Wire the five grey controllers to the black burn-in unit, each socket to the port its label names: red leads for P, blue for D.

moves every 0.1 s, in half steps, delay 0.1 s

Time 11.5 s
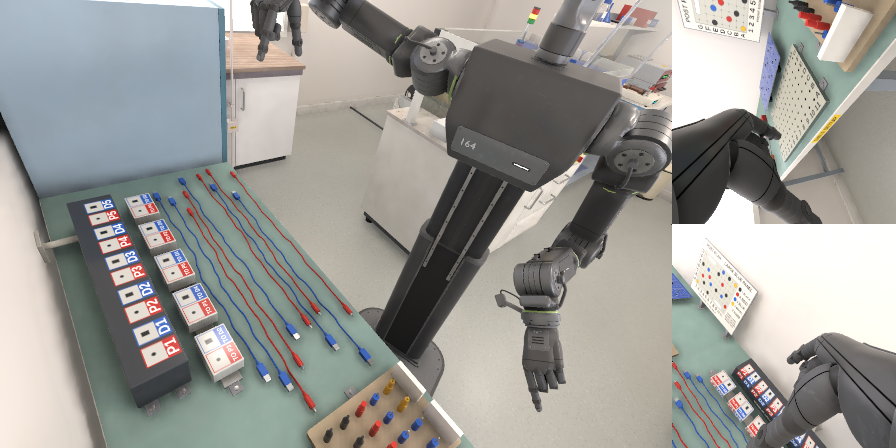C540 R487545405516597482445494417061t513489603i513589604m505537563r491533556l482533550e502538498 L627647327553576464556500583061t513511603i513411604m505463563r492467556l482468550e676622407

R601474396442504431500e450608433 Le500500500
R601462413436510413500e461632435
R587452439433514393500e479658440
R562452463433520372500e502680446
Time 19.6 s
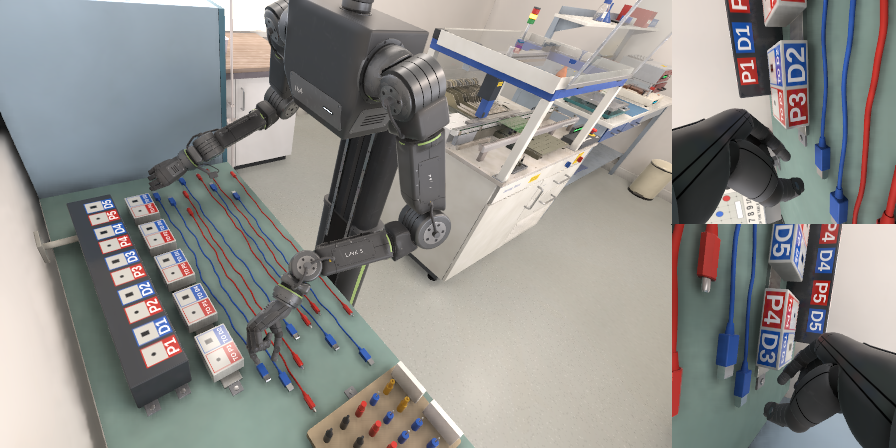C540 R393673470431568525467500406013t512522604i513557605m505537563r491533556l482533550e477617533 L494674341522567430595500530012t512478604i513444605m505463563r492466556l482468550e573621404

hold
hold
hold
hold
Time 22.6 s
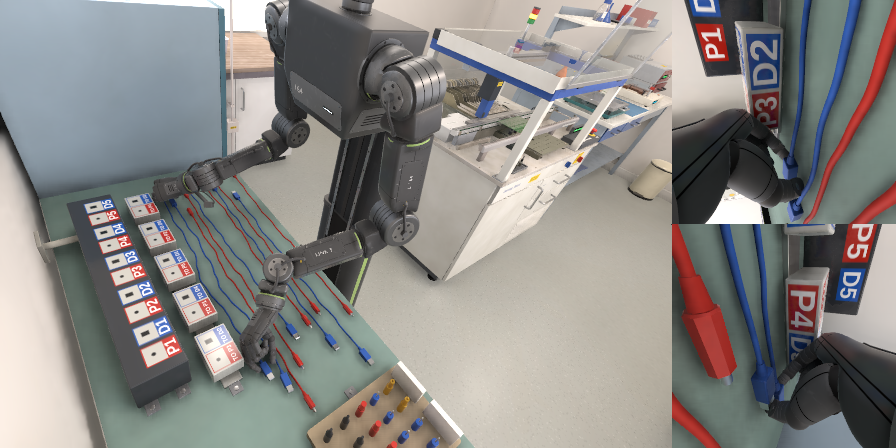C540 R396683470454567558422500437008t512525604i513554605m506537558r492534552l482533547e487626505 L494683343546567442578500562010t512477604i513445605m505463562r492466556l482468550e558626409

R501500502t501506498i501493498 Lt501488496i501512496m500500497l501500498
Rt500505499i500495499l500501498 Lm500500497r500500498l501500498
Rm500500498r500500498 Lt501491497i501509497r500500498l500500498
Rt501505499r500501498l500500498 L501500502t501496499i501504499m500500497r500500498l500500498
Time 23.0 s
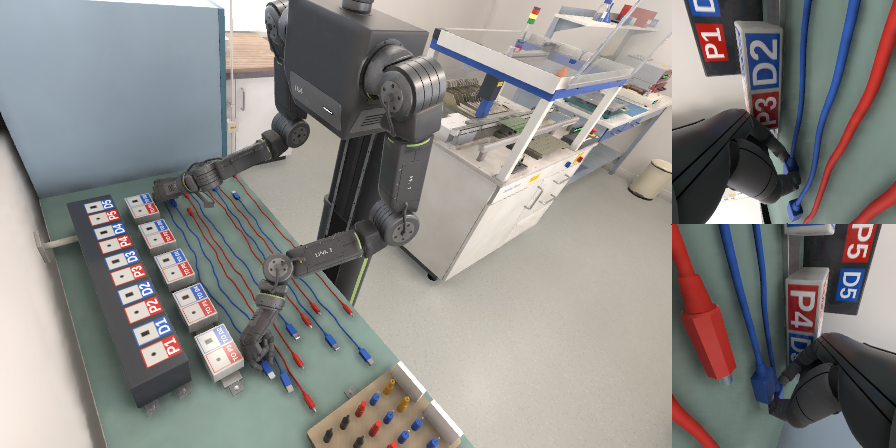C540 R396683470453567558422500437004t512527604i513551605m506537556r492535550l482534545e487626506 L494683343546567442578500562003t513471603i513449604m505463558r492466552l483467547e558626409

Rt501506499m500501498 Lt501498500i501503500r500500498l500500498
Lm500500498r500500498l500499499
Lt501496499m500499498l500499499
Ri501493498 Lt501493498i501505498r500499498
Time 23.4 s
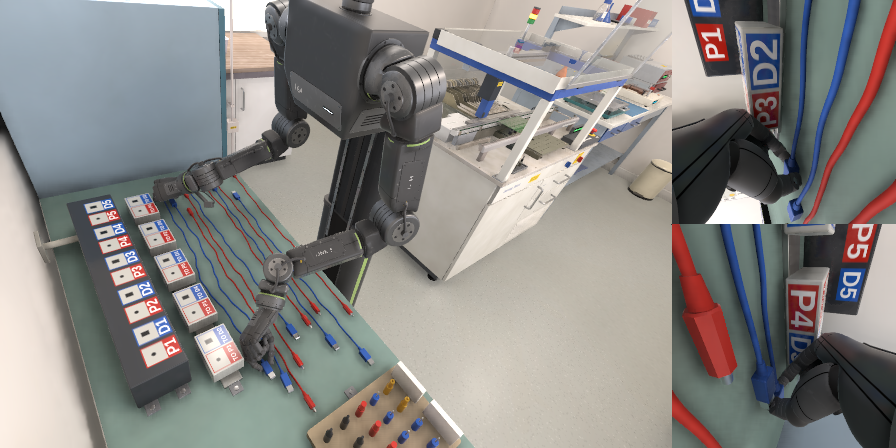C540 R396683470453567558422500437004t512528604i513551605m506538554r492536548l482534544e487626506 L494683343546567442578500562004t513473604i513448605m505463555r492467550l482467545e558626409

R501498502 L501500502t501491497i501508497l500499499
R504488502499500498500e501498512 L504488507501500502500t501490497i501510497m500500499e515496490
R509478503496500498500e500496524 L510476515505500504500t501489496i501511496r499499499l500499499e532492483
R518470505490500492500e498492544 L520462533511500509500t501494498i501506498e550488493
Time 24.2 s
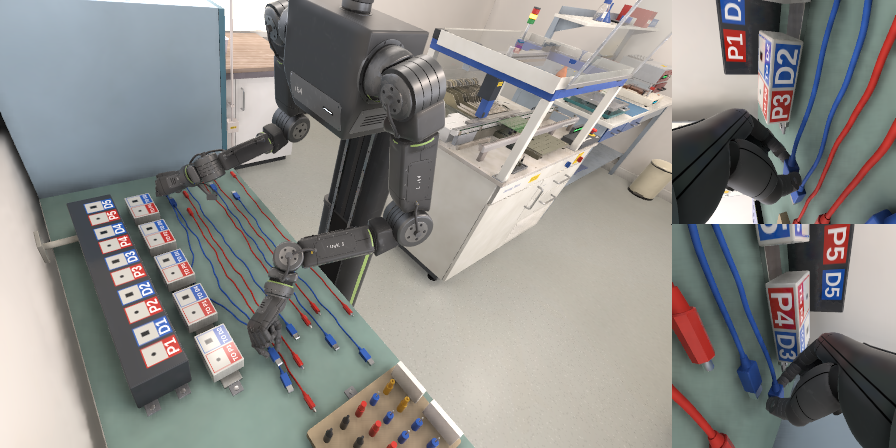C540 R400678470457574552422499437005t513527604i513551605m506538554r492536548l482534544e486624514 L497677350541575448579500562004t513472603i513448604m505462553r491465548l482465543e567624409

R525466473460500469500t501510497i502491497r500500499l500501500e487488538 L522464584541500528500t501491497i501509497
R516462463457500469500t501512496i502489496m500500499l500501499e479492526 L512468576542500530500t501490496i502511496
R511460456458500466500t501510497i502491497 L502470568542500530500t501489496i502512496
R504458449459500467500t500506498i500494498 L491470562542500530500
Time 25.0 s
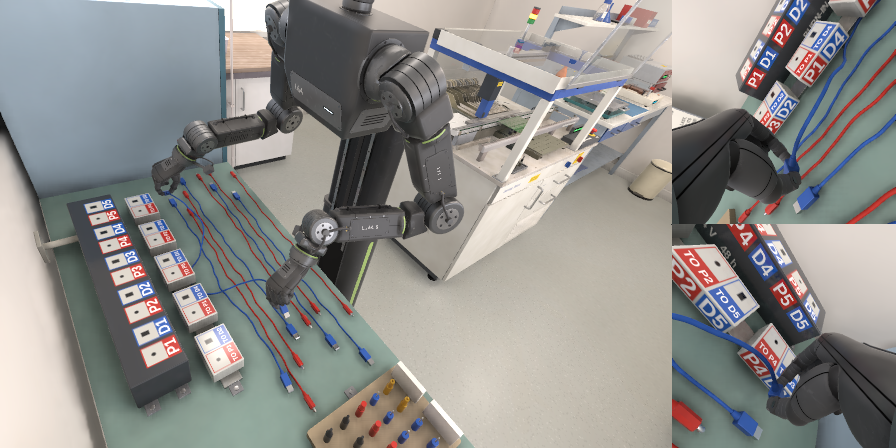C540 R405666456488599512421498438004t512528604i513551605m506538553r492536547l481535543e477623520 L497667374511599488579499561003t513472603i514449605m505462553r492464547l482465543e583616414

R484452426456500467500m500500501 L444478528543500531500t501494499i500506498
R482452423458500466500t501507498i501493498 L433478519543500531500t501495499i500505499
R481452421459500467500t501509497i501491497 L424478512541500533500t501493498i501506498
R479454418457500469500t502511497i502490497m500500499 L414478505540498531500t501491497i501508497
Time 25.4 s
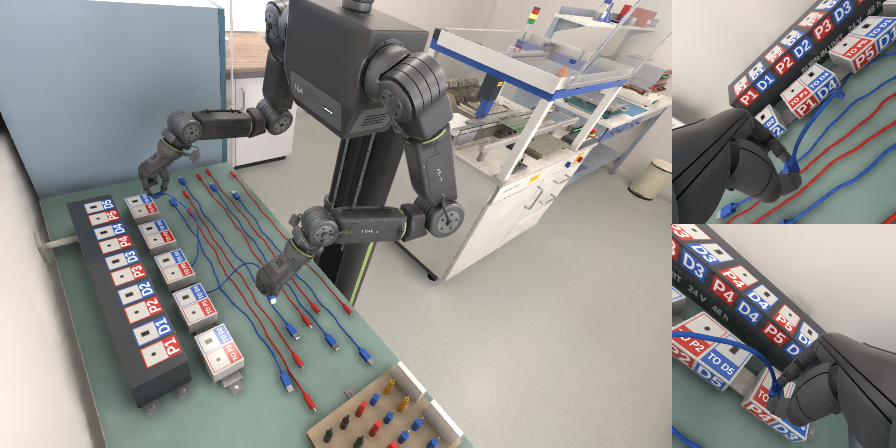C540 R403660445504600492421499439004t512528604i513551605m506538554r492536547l482535543e471623517 L489664379497600508580498561004t513472604i513449605m505462553r492464547l482465543e582617411

R478454416457500469500t501509497i501491497l500500499 L404480497540498531500t501489496i501510496
R478458416457502469500t501507498i501493498 L392484490541498533500t501488496i501511496
R479460418457500469500t502508497i501491497 L383486484541500533500t501487495i502513495
R479470422460500469500t501507498i501493498 L381492477540498534500
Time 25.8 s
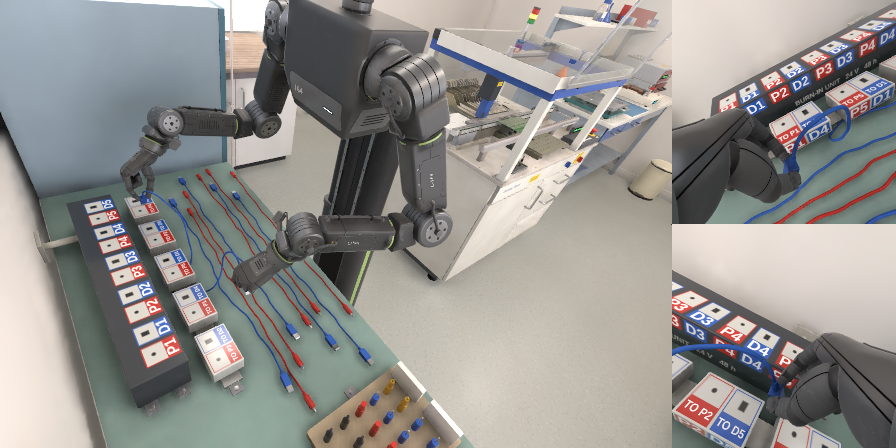C540 R400653431521593471421499439004t512528604i513551605m506538553r492536547l482535543e463624509 L474661380480594529579498561003t513472604i513449604m505462553r492464547l482465543e573621404

R482478430463500470500t501506498i501494498m500500501l500500501 L380498472538498532500i503514495
R487490441468500473500t501508498i501492498 L392506472533498528500t502487496i502514495
R492502452474498479500t501507498i501493498 L406514474528498524500
R495514467481498486500i501494498 L431522479519498518500
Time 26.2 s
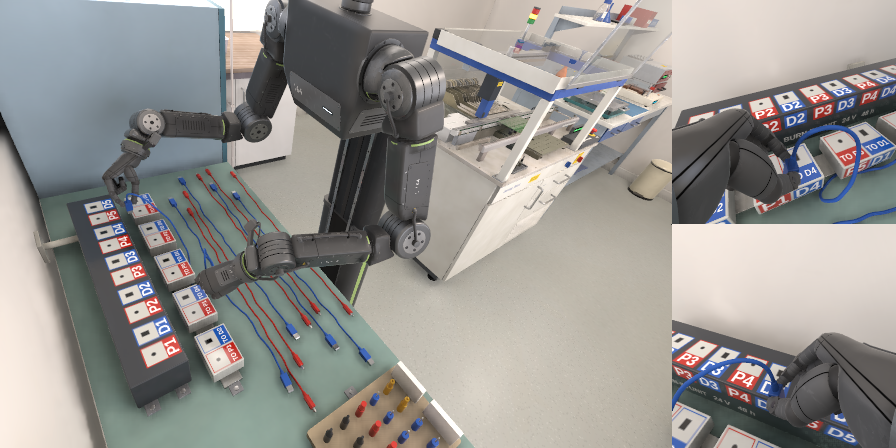C540 R398649419536580453421500439004t512528604i513551605m506538553r492536547l482535543e458624501 L455661377465581547579499561003t512471603i514449604m505462553r492464547l482465543e560624396

R498520479487500492500r500500501e489498488 L454526485511498512500
R501518490e493498497 L476522492504498507500
L489512495t502489496i502511496
L497504499501500502500t501494498i501506498
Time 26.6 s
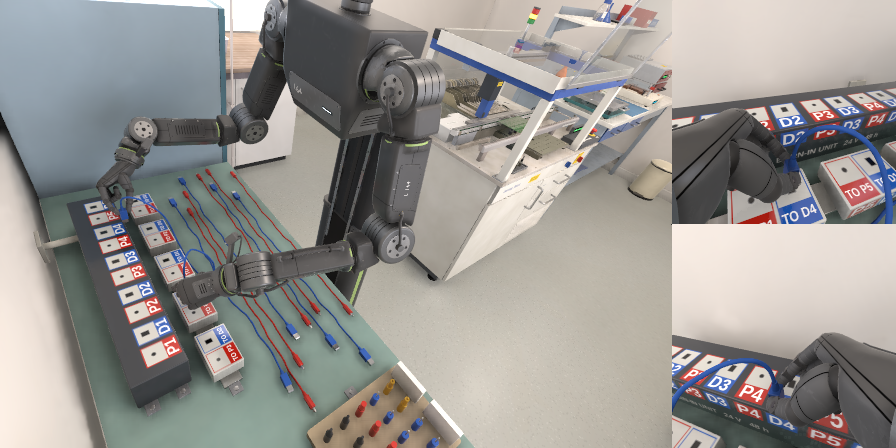C540 R397652414542573446421500439004t512528604i513551605m506538554r492536548l482535544e456623498 L445664374458573554579500561003t512472604i513449604m505462553r492464547l482465543e551624392

Lt501495499i501505499
hold
Lm500500501r500500501
hold
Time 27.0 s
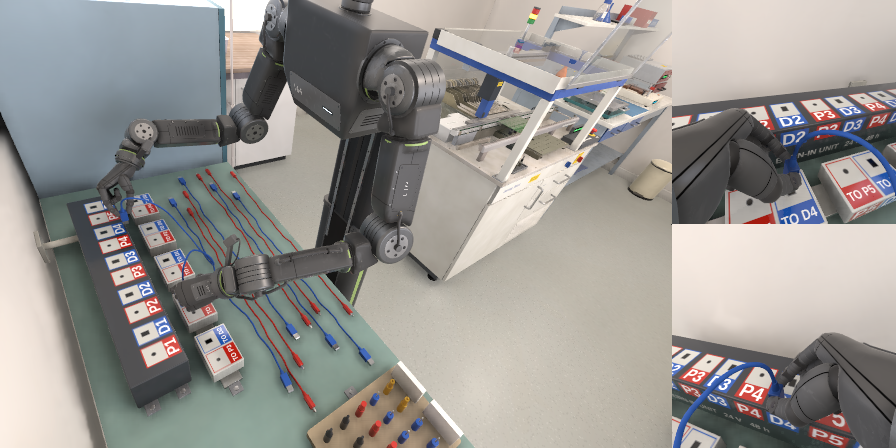C540 R397652414542573446421500439004t512528604i513551605m506538554r492536548l482535544e456623498 L445665374458573554579500561004t512472604i513449605m505462553r492464547l482465543e551624392

hold
R504498502 L502498503
R504496502
hold
hold
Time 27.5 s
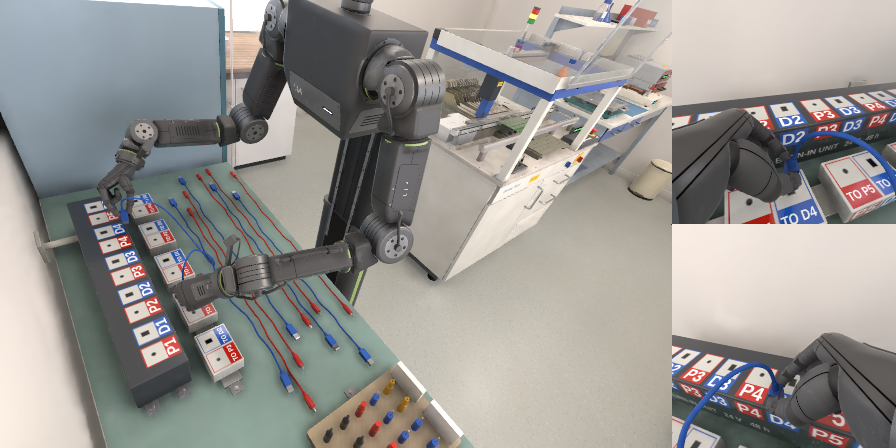C540 R397652414541573446421500439004t512528604i513551605m506538554r492536548l482535544e456623498 L445665374458573554579500561004t512472604i513448605m505462554r492464548l482465543e551624392

L501498502
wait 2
R486502490497500499500 L501502502504494502500
R469504480496502498500 L501504502507488503500
R456506470 L501506502508488504500
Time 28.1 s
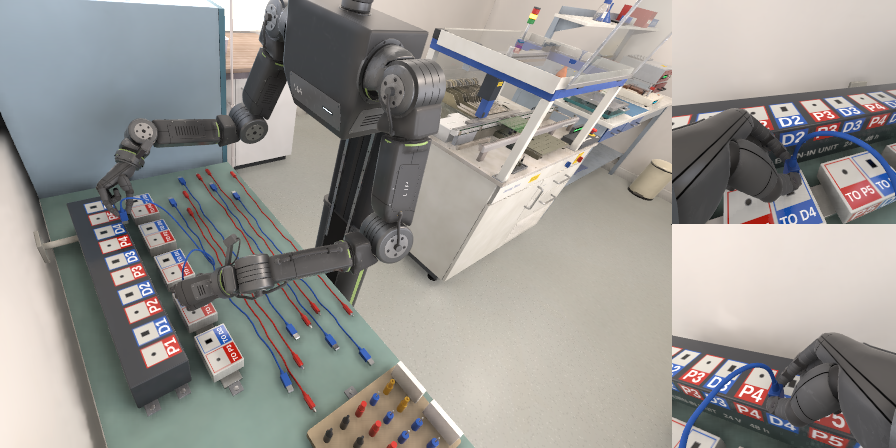C540 R396652414542573446421500439004t512528604i513551605m506538554r492536548l482535544e456623498 L445665374457572554578500562004t512472604i513448605m505462554r492464548l482465543e551624393

R452506467496504498500 L501504502507490503500
R459504472t501508498i501492498
R469502480497502499500t501510497i501490497r500500499e468486481
R481502486t502511497i502489497l500500499e474488493
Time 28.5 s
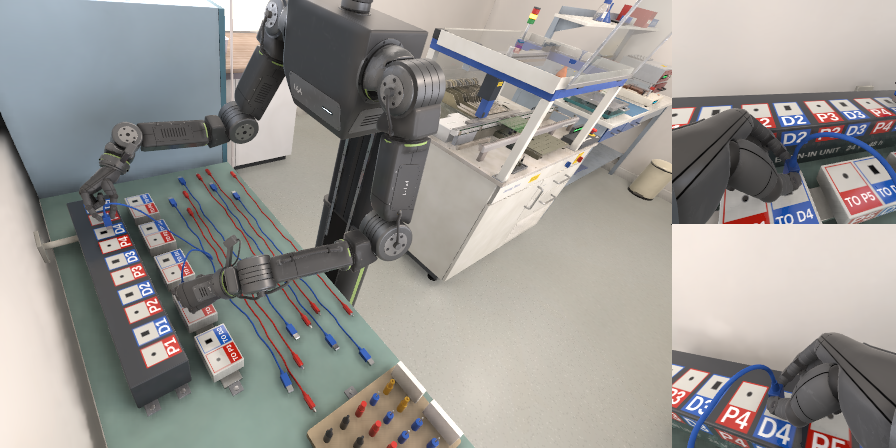C540 R389653408542571443420500440004t512528604i513551605m506538554r492536548l482535544e449621491 L445665374453570554575499566004t512472604i513448605m505462554r492464548l482465543e551625395

Rt502506498i501494498m500500499e478490503
R496500498
Rm499500500l501500500
Rt501506498l501500501
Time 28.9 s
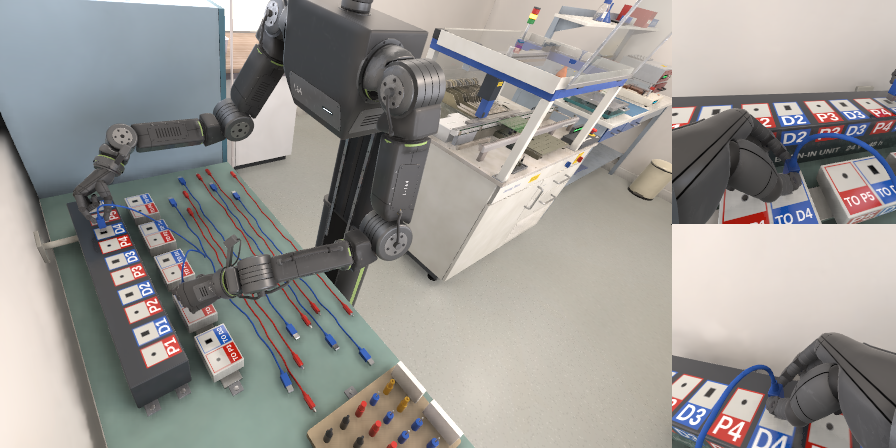C540 R387654407542571443420499440004t513527604i513551605m506538553r492536547l482535543e446620492 L445665374453570554575499566004t512472604i513448605m505462554r492464548l482465543e551625395

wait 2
R501498502497500502500 L503500501501504502500t502494498i501507498l500500501
L504500499504506502500
R501502502497502502500 L504504499
R500506500 L504506499
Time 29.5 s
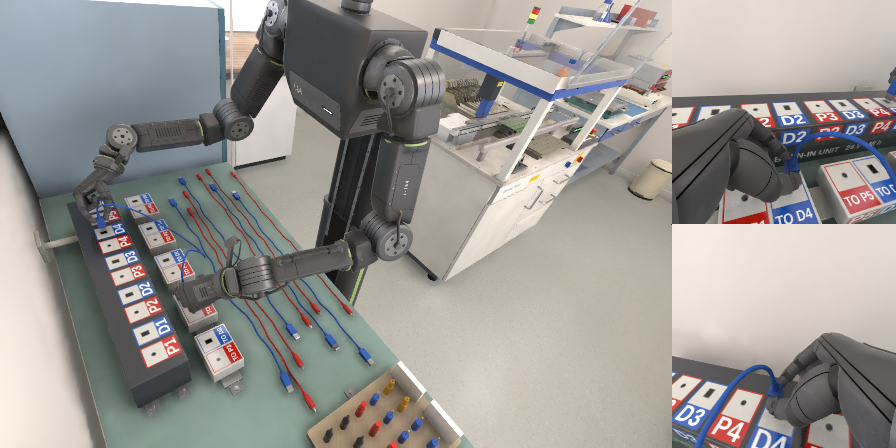C540 R387654407541571442420498440004t513527604i513551605m505538553r492536547l482535544e446620492 L445665374454569555576499565004t513472604i513449605m505462554r492464548l482465544e551625394

R501508502498500501500 L502508499
R501508502 L502508499
R501510502 L501510502
R503512501 L503514501
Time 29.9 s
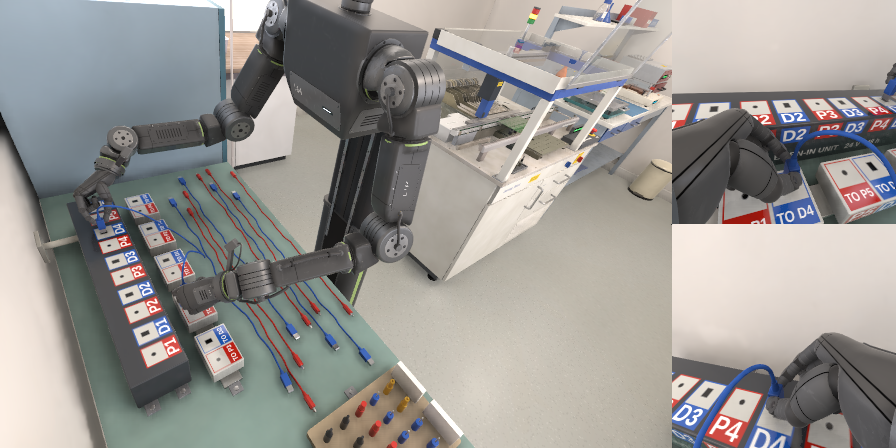C540 R387655407541570442420497441004t513527604i513551605m505538553r492536547l482535544e447620492 L445667374454568557577498564004t513472604i514449605m505462554r492464548l482465544e551624393

R503514501 L501514502
R503514501 L503514501
R503512501t500507498i501493498r499500501 L501512502t500493499
Rt499509498i501491497r499500500 Lt500492498i501509497r500500499l500500499
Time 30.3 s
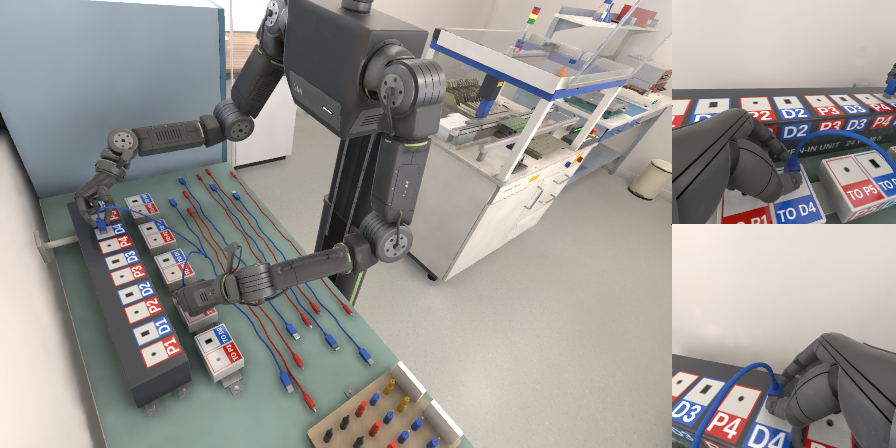C540 R387657407541570442420497440004t514527604i513551605m505538553r492536547l482535544e447620491 L445669374454568557577498564004t514472604i514449605m505462554r492464548l482465544e550624393

Rt499510498i501490497l500500499 Lt500490497i501511496m500500499
Rt499512497i501488496 Lt500488496i501512496
Rt499513495i502487495 Lt500486495i502513495
Rt500515495i503485495m500500499 Lt500485495i502515495
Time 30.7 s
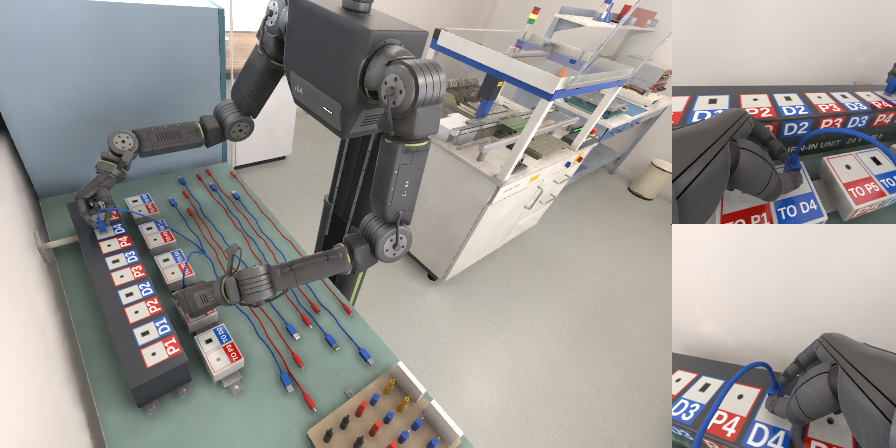C540 R387657407541570441420497440004t514528604i513551605m505538553r491536547l482535543e447620491 L445669374454568557577498564003t514472604i513449605m505462553r492464547l481465543e550624393

Rt500511496i502489496 Lt500489496i502511496
R502500499t500504499i500496499m500501500 Lt500496499i500504499
R503496498t500499500i499501500m500500501 L503498501t500501500i500499500
R503494498t500499500 Lt500501500i500499500
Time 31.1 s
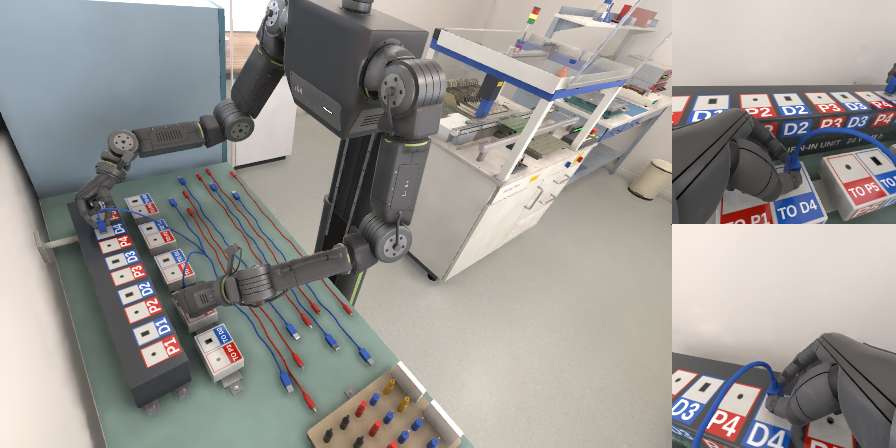C540 R387657407541570442420497440004t514528604i513551605m505538553r491536547l482535543e447620491 L445670374454568557577498564004t514472604i513449605m505462553r492464547l481465543e550624393

Rt500498500i500502500 L503496501t500502500i500498500
R503488501t500498500i500502500 L503490501t500502500i500498500
R503482501t500497500i500503500 L503482501t500502500i500498500
R503478501i500502500m500500501r500500501l500500501 L503478501t500503500m500500502r500500501l500500501
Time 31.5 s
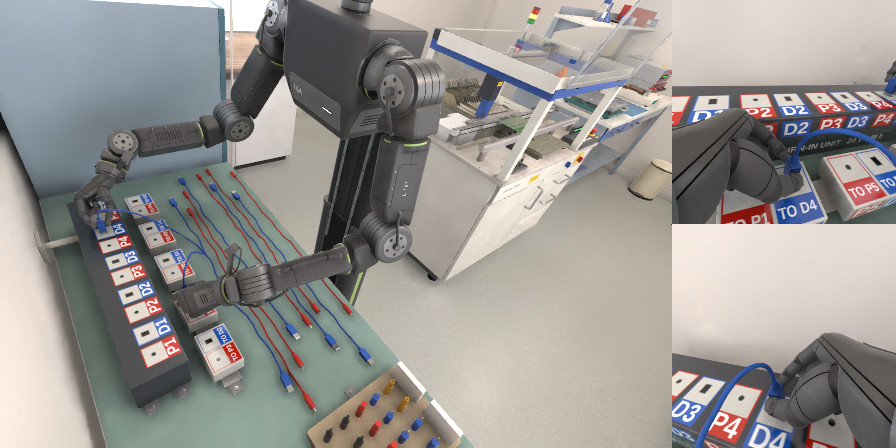C540 R387657407541570442420497440008t514525604i513553605m505538553r491536547l482535543e447620491 L445669374454568557577498564007t514474604i513446605m505462553r492464547l481465543e551625393

R503478501m500501503l500499503 L501476502i500499500m500500505
R501482502t499499500i499501500m500501504r500498505l500499502 L501480502i500499500m500502506r500501505l501502504
R501486502t499499500m500499505r500499504l501498504 L501486502t499501500r500501503l500501503
Rm500500503r500500502l500500503 Li499499500m500501503l501501505
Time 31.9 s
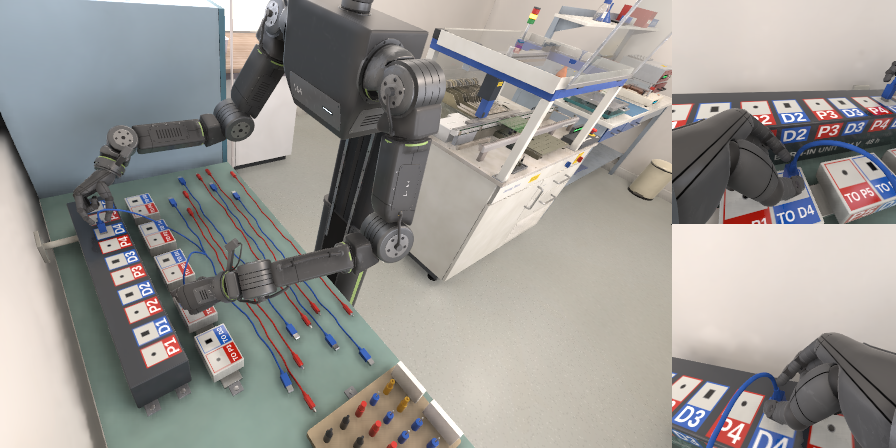C540 R387654407541570442420497440011t513523604i513555605m505538556r491535549l481534545e447620492 L445666374454568557577498564010t513477604i513445605m505463557r492465549l482466545e551624393

Ri500501500m500500502r500500502 Lr500500502
Rm500500502l500500501 Lm500500502l501501502
Rt500502500i500497500m500499504r500499503l501499502 Lt500498500i500502500m500499503r500501504l500500501
Rt500504500i500495500m500499503l501499502 Lt500496500i501504500l500500501
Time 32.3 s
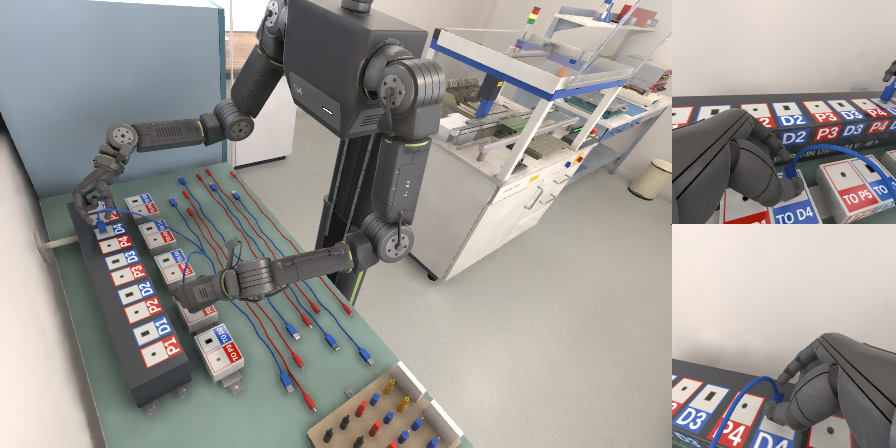C540 R387653407541570442420497440012t513523604i513557605m505537561r491534554l482533549e447620492 L445665374454568557577498564011t513477604i512444605m506464561r492466554l482467549e551624393

Rr500500502 Lt500496500
Rt500504500i501495500 Lt500496500i501504500
Rt500503500i501495500 Lt500497500i500504500
Rt500503500i501495500 Lt500497500i500504500
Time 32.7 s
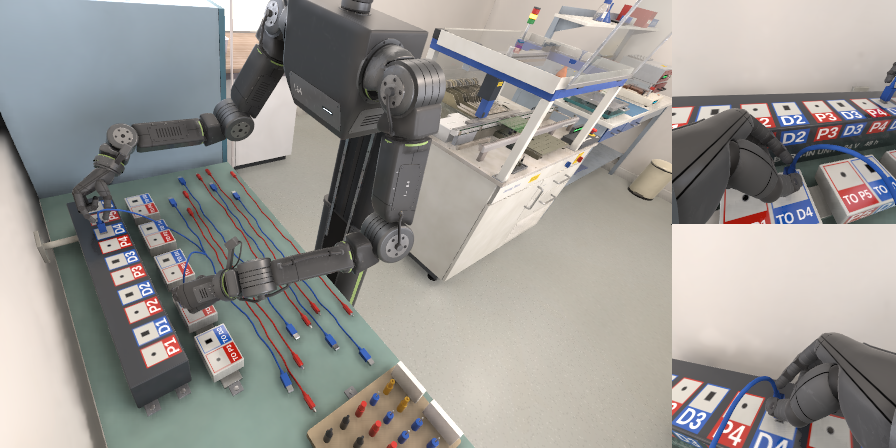C540 R387653407541570442420497440003t513527604i513550605m505536562r491534555l482533550e447620492 L445665374454568557577498564004t513472604i513449605m506464562r492466556l482467550e551624393

Rt499503500i500495500 Lt500496500i500504500
Rt499503500i500495500 Li500504500
Rt500501500i500498499 Lt500496500i501504500
Rt501505498i501494497m500500499r500500499l500500499 Lt500498499i501503499
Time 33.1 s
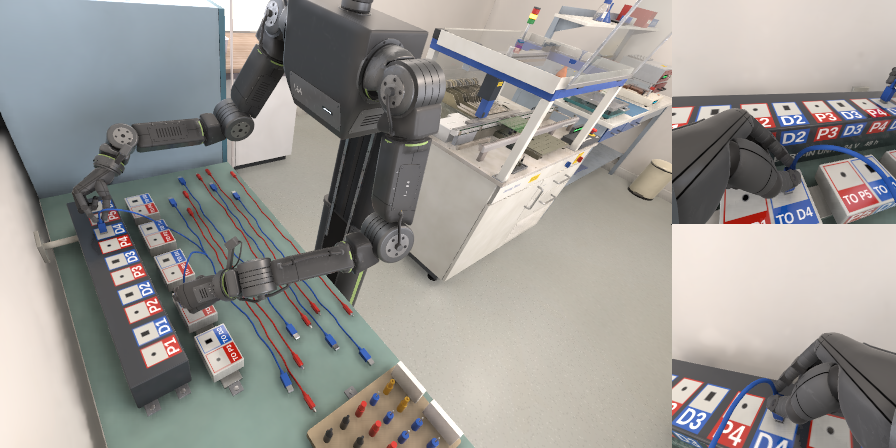C540 R387653407541570442420497440000t512529605i513547606m505536562r491534555l482533550e447620492 L445665374454568557577498564000t513470605i513452606m506464562r492466556l482467550e551624393

Rt501509497i501492496m500500497r500500497l501500498 Lt500493497i501507497m500500498r500500498l500500498
Lt501492497i501508497m500500497
Rm500500497l501500498 Lt501491497i501508497r500500497l501500498
R503502501m500500497r500500498l501500498 L503502501m500500497l501499498
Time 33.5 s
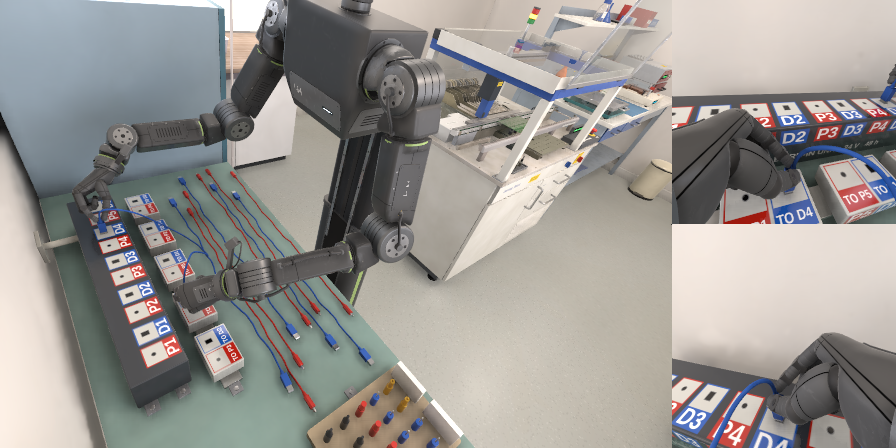C540 R387653407541570442420497440000t513529604i514546605m505537559r491534553l483533548e447620492 L445665374454568557577498564000t513469604i514453605m506463560r492466554l482467548e551624393

R503508501r500500498 L503506501r500500498
R503510501m500500497r500500498l500500498 L503510501m500500497r500500498l500500498
R501514502 L501514502
R501516502i501492498m500500497r500500498l500500498 L501516502m500500497r500500498l500500498
R501518502 L501518502
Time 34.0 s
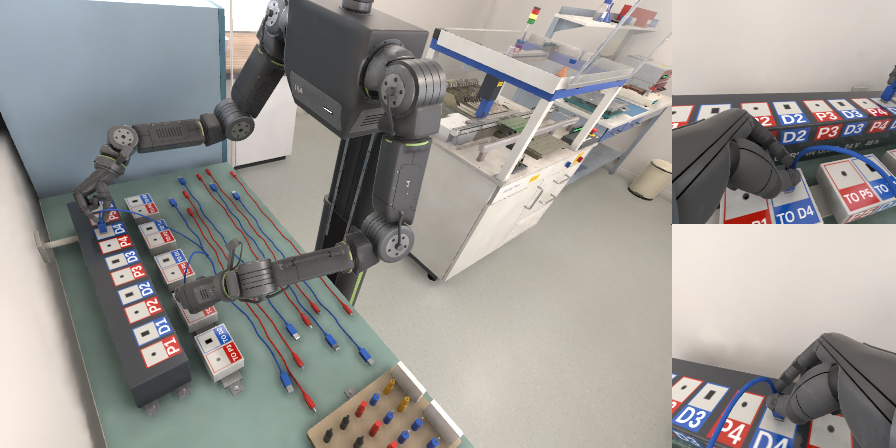C540 R387654407541570441420497440000t514530604i514546605m505537556r492534551l482533546e447620492 L445666374454568557577499564000t513469604i514453605m506463557r492467551l482467546e551624393

R503520501 L501520502m500500498r500500498l500499498
R503522501i501493497m500501498r500501498l500501499 L501520502
R504522499 L501520502m500499498r500499498
R504522499 L502522503
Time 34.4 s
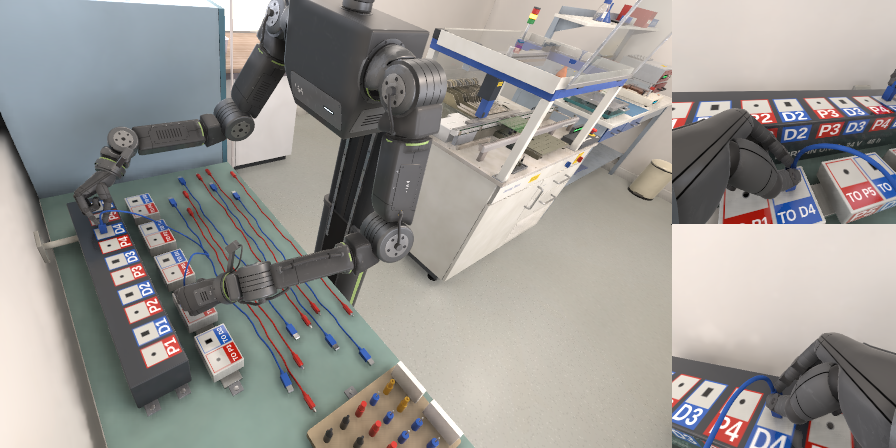C540 R387655407541570441420496441000t514529604i514545605m505537553r492534548l482534544e446620491 L445667374453568557576499564000t514469604i514453605m506463554r492467549l482466544e550624393

hold
R504520499
hold
Lr499499499l500499499
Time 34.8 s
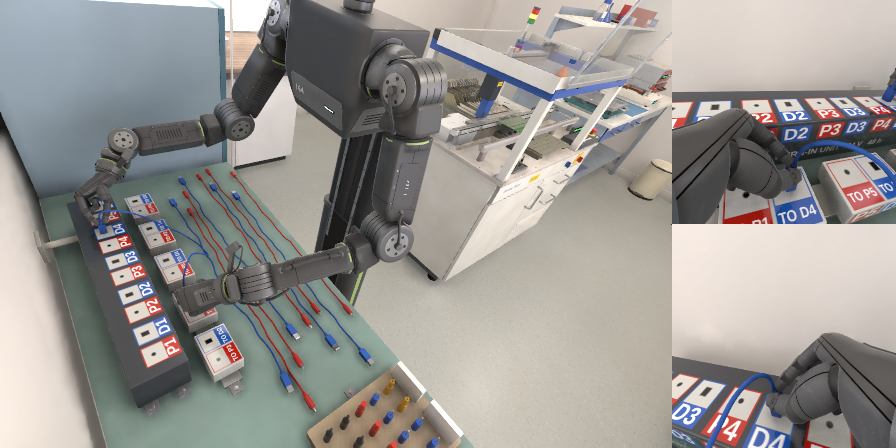C540 R387656407540570441420496441000t514530604i514546605m505538553r492535548l482534544e446619491 L445667374453568556576500565000t514469604i515454605m506462553r492466548l482466544e550624392

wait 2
R504508499t499504499i500496499 L501510502t499496499i500504499
R503498501t500501500i500499500 L501500502t500501500i500501500r501501501l500501501
R503496501t500499500i500501500 L501498502i500499500
R503496501t500498500i500502500 L501498502t500502500i500498500
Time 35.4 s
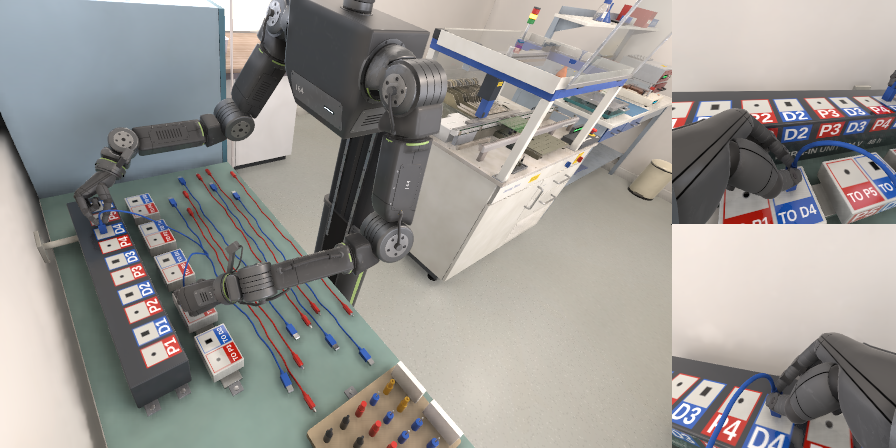C540 R387655407540570441420496441000t514530604i514546605m505538553r492535548l482534544e446620491 L445667374453568556576499564000t514470604i515453605m506462553r491465547l482465543e550624392

R504494502t500498500i500502500 L501496502t500502500i500497500
R503492505 L503492501t500502500i500497500
R498484508501500502500t500499500 L507484496t500504500i500495500
R495474513502500503500t500501500 L512474489497500499500t499503500i499496500m500501503r500500502l500500501
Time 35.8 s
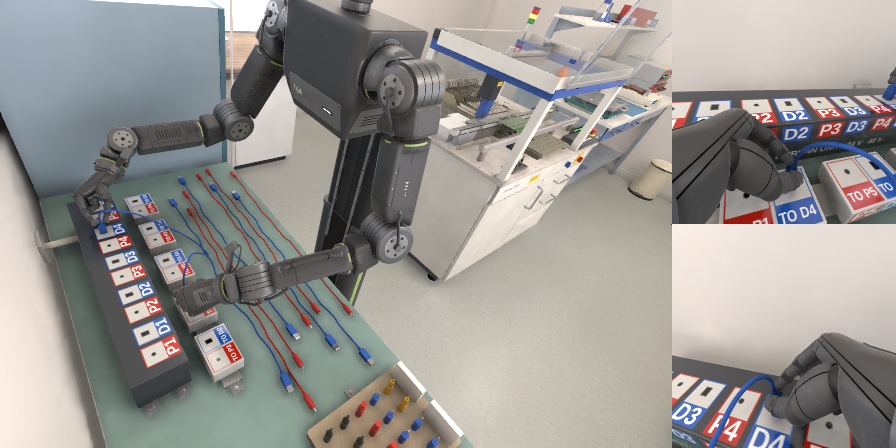C540 R387655407541570442420497440003t514527604i514549605m505538553r492535548l482534544e447620492 L445667374454568557577498564003t515472604i515451605m506462553r492466548l482466544e551625393

R490460521506502508500t500501500 L524462479493500497500t499503500i499497500m500501506r499500503l501501503
R488448529510502515500t499500500i499502500m500500502r500500502l500500501 L536454471487500495500t499502500i499498500m500501506r500501503
R491444540516502523500t499499500i499503500m500499506r500499505l500499503 L551456461476502490500t499501500m500500505r500500505l500500501
R494444548520502530500m500499504l500499502 L564464455467502486500i499499500m500500502l500501502
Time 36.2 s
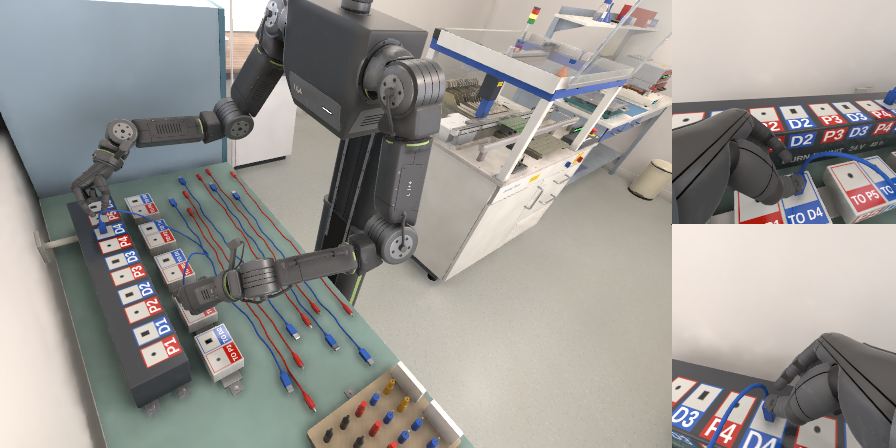C540 R385650410538573443419496441003t514528604i514549605m505538553r492534548l482534544e446620495 L448662371455571555576499564008t514476604i514446605m506463558r492466551l482467546e554624391

R501454552525504534500t499499500i500502500m500498504l501499504 L573476451460502484500m500500502l500501502
R507464553529504536500m500499503r500500502 L579488449456500481500m499500502r500500502l501501502
R515478555533504535500m500499503r500500502l500500503 L580500451456500477500
R522488555536504536500m500500502 L580508451454498475500m500500501l500500501
